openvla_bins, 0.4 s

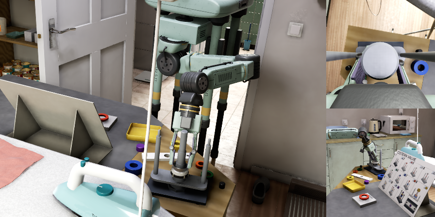R 56 161 1188, -17 99 -4, -97 -16 16, 44. Camera 760, 8 -90 -43

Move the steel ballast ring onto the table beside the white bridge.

128 128 128 128 128 128 73
